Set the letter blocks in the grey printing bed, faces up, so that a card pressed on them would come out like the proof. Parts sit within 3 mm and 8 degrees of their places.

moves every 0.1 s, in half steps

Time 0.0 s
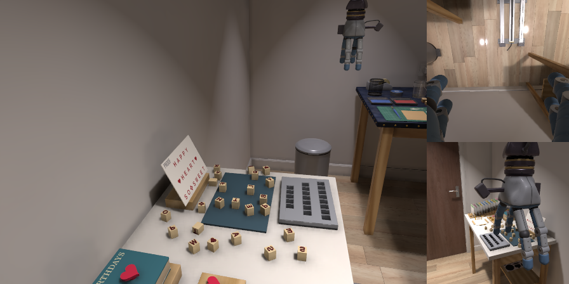C524 R624552532500600500472500404126t518426647i518574647m482574647r482426647e681426492

hold
B503500502
B511500506
B523500511
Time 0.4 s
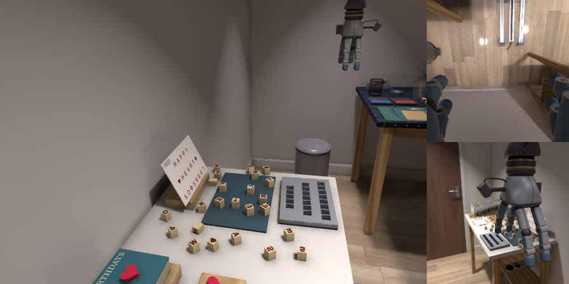C524 R621552531500600500473500404126t518426647i518574647m482574647r482426647e680426492

B535500517
B545499523
B554498528
B561497531
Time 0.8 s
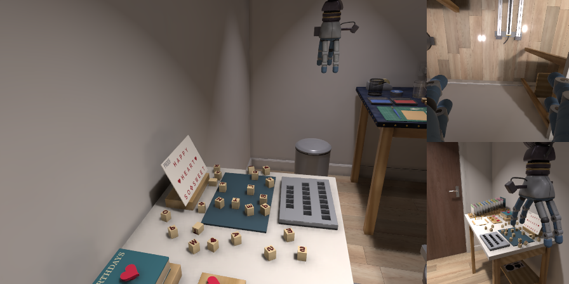C524 R597552526500600500479500402126t518426647i518574647m482574647r482426647e661426491

B567496534
B570494536
B571492536
B570490536
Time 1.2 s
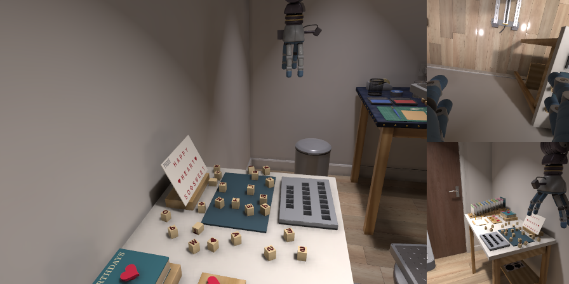C524 R563552518500600500489500401126t518426647i518574647m482574647r482426647e631426489

B567489534
B561488532
B554488528
B545489524
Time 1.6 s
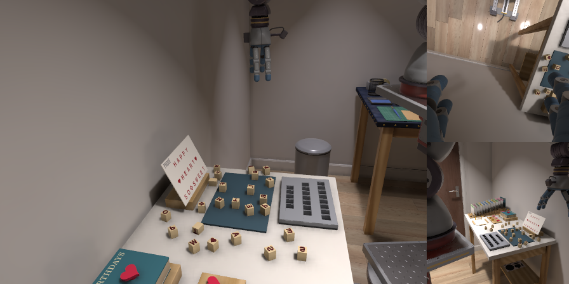C524 R535552510500600500498500400126t518426647i518574647m482574647r482426647e603426487

B536491519
B525493514
B513496508
hold
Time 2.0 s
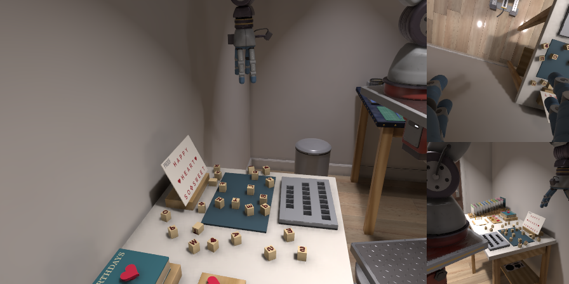C524 R524552507500600500502500400126t518426647i518574647m482574647r482426647e591426486

hold
hold
hold
hold
R500504488500504502500t500503500i500497500m500497500r500503500
